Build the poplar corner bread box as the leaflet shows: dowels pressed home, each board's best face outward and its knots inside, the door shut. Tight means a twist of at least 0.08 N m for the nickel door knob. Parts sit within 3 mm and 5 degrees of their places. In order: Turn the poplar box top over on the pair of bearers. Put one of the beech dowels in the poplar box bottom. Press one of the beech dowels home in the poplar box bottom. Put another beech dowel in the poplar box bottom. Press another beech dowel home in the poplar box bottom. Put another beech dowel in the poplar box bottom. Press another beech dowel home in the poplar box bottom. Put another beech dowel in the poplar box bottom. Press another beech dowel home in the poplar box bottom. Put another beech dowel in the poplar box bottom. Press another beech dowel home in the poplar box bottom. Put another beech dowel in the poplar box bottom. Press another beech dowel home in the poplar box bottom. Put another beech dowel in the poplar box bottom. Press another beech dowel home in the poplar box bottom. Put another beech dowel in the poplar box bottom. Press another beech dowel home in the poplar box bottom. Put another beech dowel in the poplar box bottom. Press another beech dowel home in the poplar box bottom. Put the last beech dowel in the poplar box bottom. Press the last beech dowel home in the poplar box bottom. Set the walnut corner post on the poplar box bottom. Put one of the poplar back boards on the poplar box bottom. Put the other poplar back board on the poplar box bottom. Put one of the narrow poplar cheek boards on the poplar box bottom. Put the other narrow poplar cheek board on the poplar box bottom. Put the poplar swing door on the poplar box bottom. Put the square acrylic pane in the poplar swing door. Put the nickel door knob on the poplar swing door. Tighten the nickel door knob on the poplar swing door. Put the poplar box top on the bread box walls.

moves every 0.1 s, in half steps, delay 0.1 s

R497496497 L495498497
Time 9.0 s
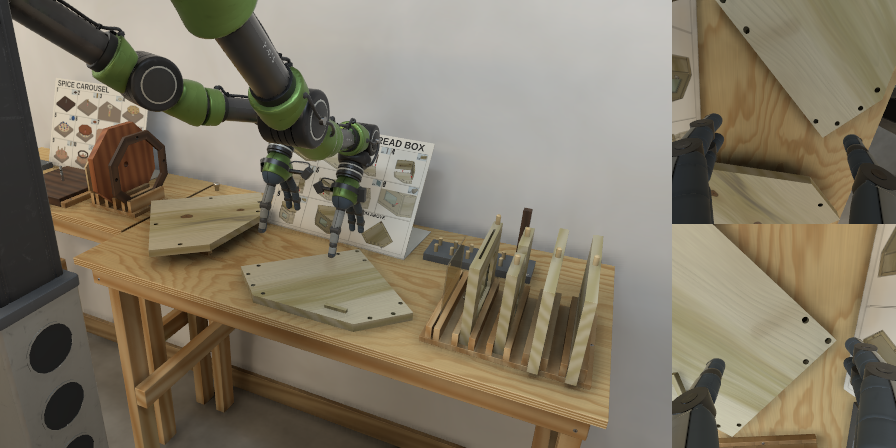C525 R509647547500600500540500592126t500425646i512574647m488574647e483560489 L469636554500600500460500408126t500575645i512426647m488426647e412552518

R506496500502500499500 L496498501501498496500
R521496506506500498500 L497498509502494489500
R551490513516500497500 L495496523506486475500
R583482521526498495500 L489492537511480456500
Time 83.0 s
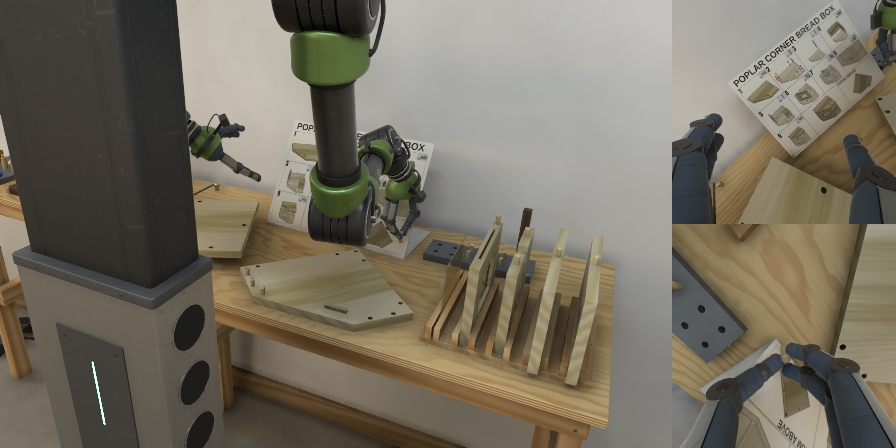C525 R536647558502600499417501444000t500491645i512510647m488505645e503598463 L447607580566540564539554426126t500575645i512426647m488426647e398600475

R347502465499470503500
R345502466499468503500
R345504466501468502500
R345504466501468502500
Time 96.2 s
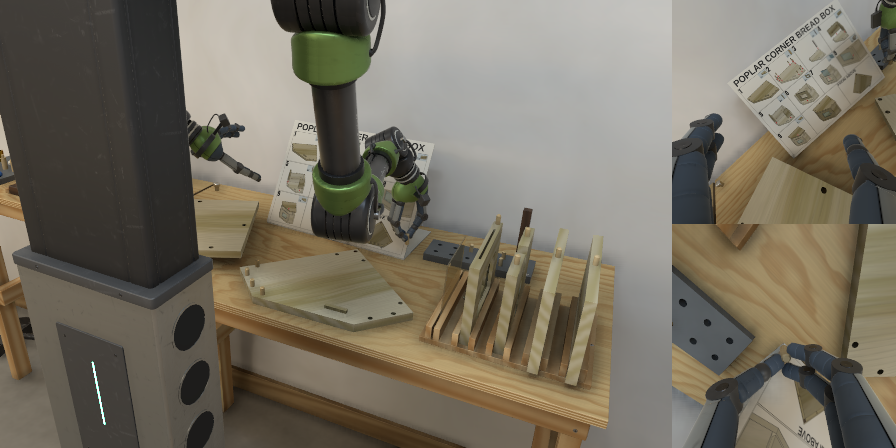C525 R543648559501600499410501455000t500492645i512512646m488504645e507595469 L447607580566540564539554426126t500575645i512426647m488426647e398600475

R339502497501460502500
R343504496501460502500
R351506495501462502500i500494497
R378514495501468502500
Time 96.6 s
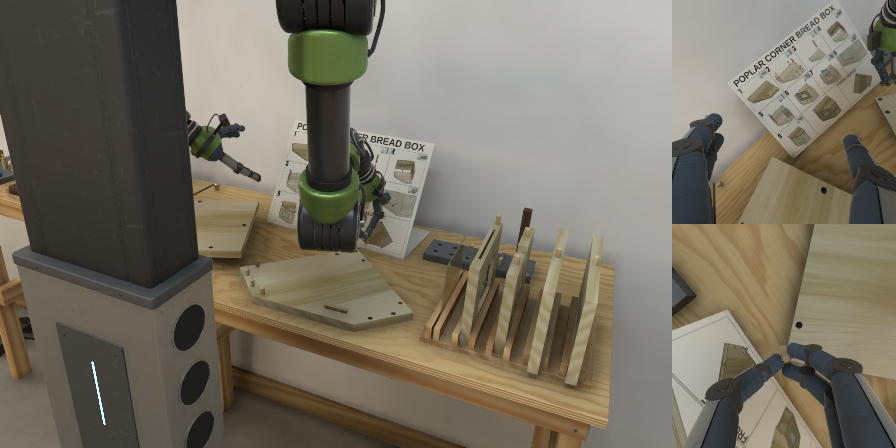C525 R518648560501600500422501437000t500492645i512512646m488504645e500598463 L447607580566540564539554426126t500575645i512426647m488426647e398600475

R410518496501476502500
R446522497
R474522498
R491516497
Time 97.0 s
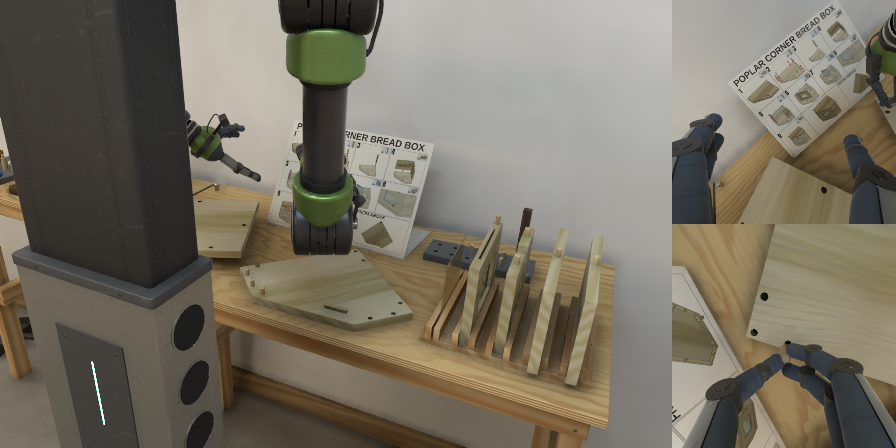C525 R504651559501600500431501428000t500492645i512511646m488504645e497598460 L447607580566540564539554426126t500575645i512426647m488426647e398600475

hold
hold
hold
hold
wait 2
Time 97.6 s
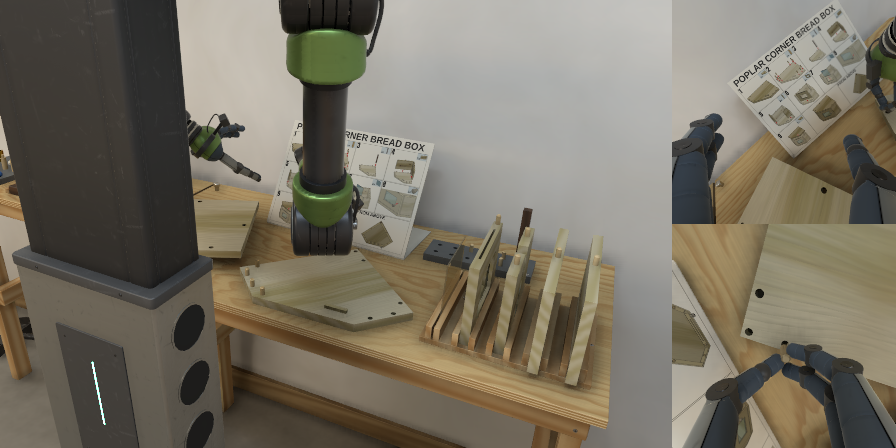C525 R503653559500600500431500428000t500492645i512511646m488504645e497598460 L447607580566540564539554426126t500575645i512426647m488426647e398600475

R499500498
R499504498
R499508496
R499514496
R499518496
R499520498
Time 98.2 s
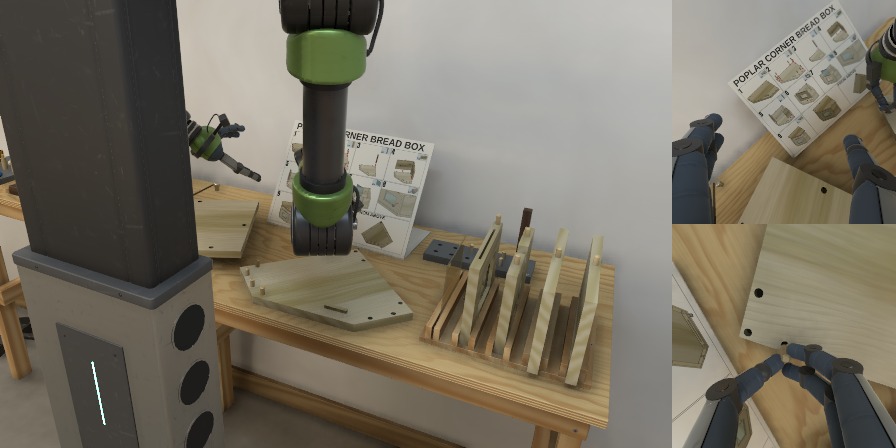C525 R503654559500600500431500428000t500492645i512511646m488504645e497598460 L447607580566540564539554426126t500575645i512426647m488426647e398600475

R501520497
R501516497t500502500i500495499
R501512497t500501500i500498500
Rt500499500i500501500m500501500
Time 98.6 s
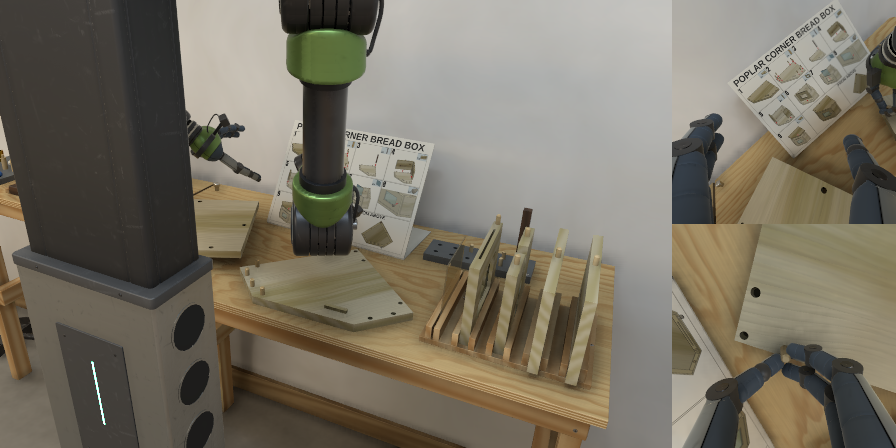C525 R503657559500600500431500428000t500491645i512511646m488504645e497598460 L447607580566540564539554426126t500575645i512426647m488426647e398600475

Rt500498499i500502499m500503500
Rt500497499i500504499m500504500
Rt500496500i500505500m500505500
R499498498t500494501i500506501m500509501
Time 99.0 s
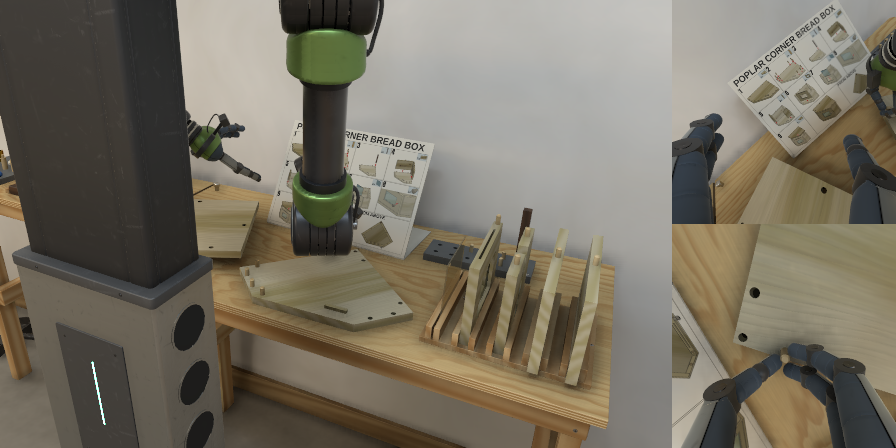C525 R503658559500600500431500428003t500489645i512513646m488506645e497598460 L447607580566540564539554426126t500575645i512426647m488426647e398600475

Ri500502501
Rt500496501m500507502
Rt500498500m500504501
R499496498
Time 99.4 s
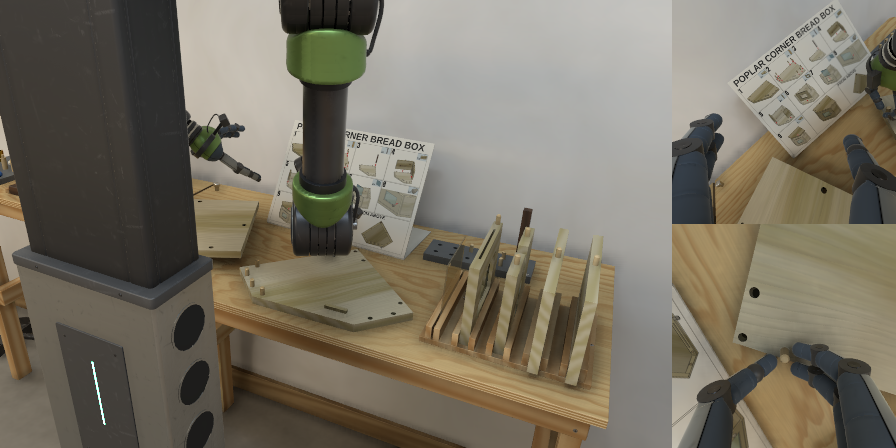C525 R503658559500600500431500428015t500483645i512517646m488515646e497598460 L447607580566540564539554426126t500575645i512426647m488426647e398600475

R501482497t500499500
R501466497
R497462492
R494466487
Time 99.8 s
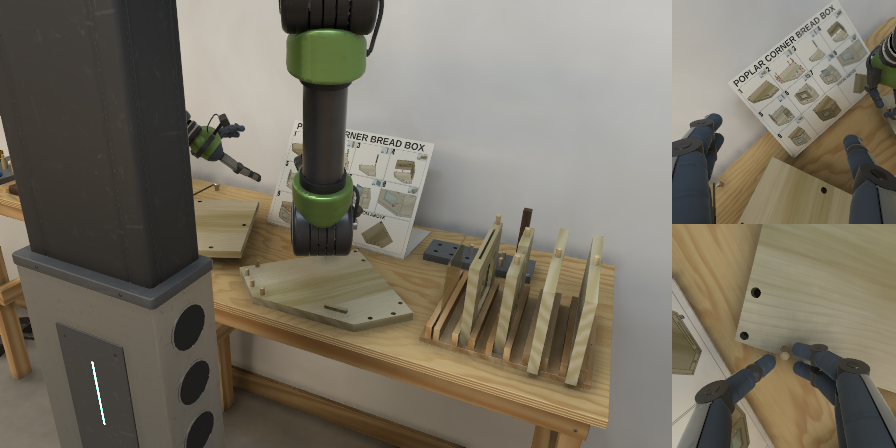C525 R503656559500600500431500428017t500482645i512517646m488517647e497598460 L447607580566540564539554426126t500575645i512426647m488426647e398600475

R490478478
R487490475
R490504476
R492516482
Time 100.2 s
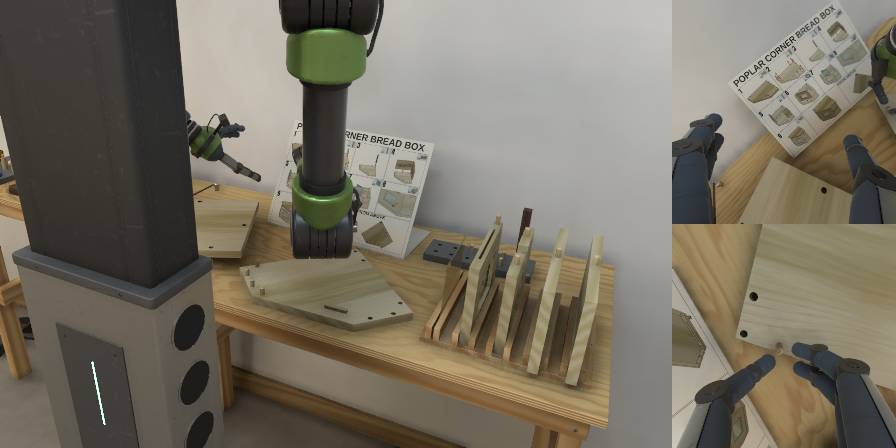C525 R502652557500600500431500428017t500482646i512517646m488517647e497599458 L447607580566540564539554426126t500575645i512426647m488426647e398600475

R496526489
R498532494
R499532496
R498538494
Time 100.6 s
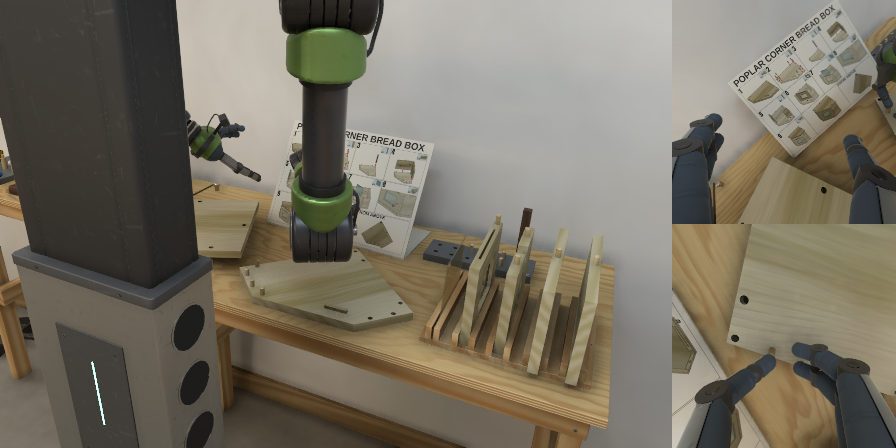C525 R501654555501600501431501428016t500483645i512517646m488517647e497599456 L447607580566539564539554426126t500575645i512426647m488426647e398600475

R498538494
R497532492t500496503
R495512491
R495490491t500494504
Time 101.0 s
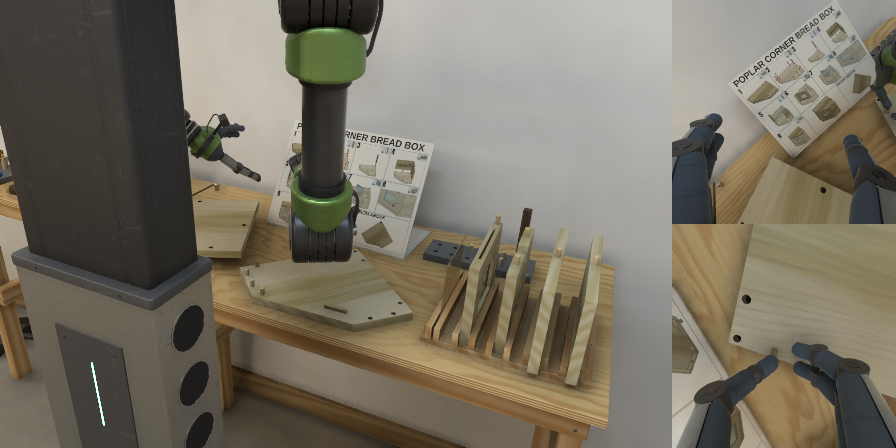C525 R502655556502600503431503428014t500485643i512517646m488517647e497599456 L447606580566539564539554426126t500575645i512426647m488426647e398600475

R497472492t500494504
R499460496
R501460497t500499501
Rt500502499
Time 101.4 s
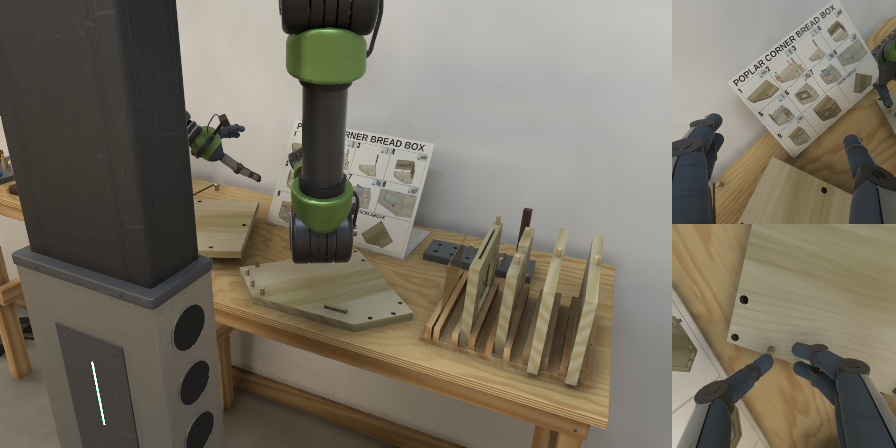C525 R501653555501600500431501428020t500479647i512517646m488517647e497599456 L447607581566540564539554426126t500575645i512426647m488426647e398600475

hold
Rt500502499
Rt500501499
R500498500
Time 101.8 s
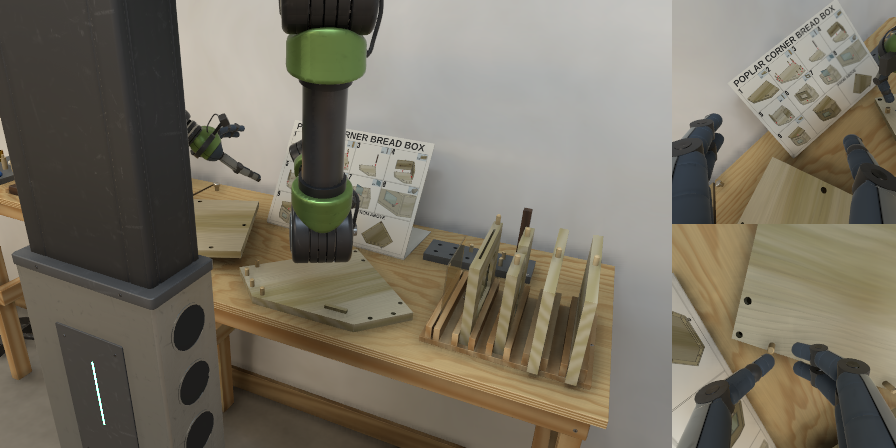C525 R501649554500600500431500428018t500481646i512517646m488517647e497599456 L447607580566539564539554426126t500575645i512426647m488426647e398600475

hold
hold
R515498499498504501500
R535498503497508499500
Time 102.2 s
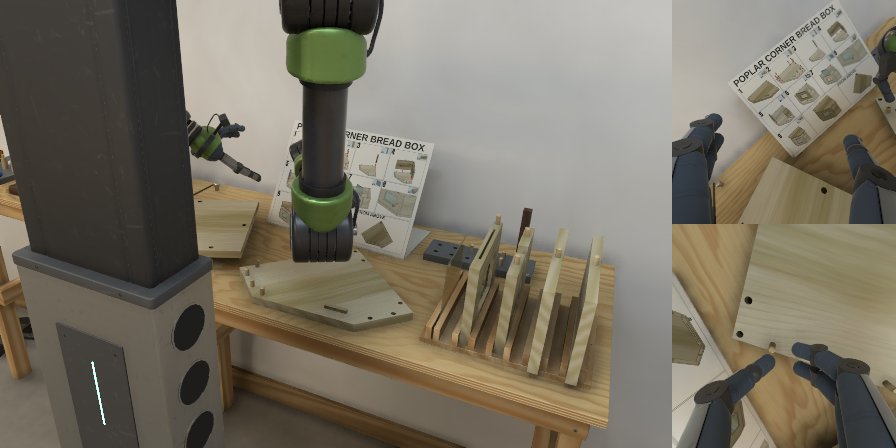C525 R501649555500600500431500428018t500482645i512517646m488517647e497599456 L447607580566540564539554426126t500575645i512426647m488426647e398600475

R570496508493516498500
R603496512491522497500
R631494513488526496500
R646494514488530496500
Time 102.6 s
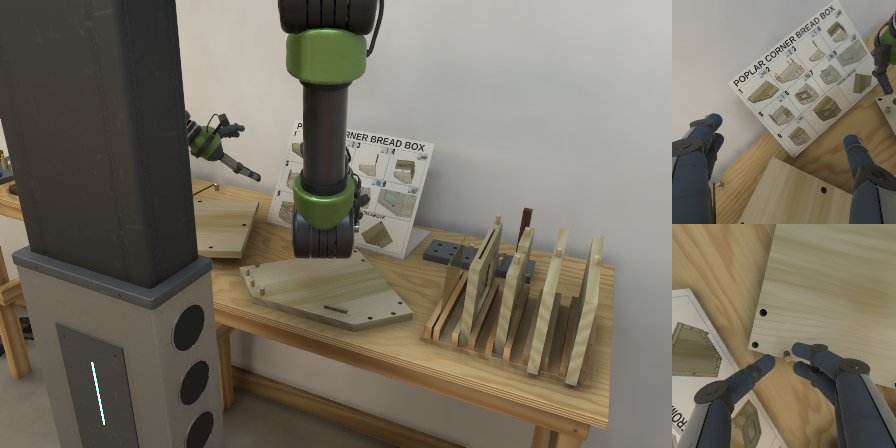C525 R510649556501600497426499432018t500482645i512517646m488517647e498598459 L447607580566540564539554426126t500575645i512426647m488426647e398600475

R654494513488530496500
R656492513491530497500
R657494515493528498500
R656496519493526498500
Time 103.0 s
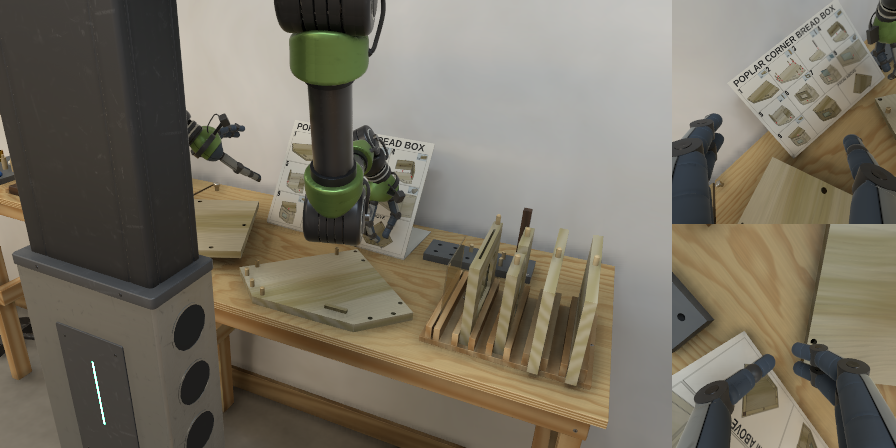C525 R533648558501600490416496445018t500482645i512517646m488517647e503596469 L447607580566540564539554426126t500575645i512426647m488426647e398600475

R656498524497524499500
R655500528501522497500
R654504531506522498500
R651508529512522498500
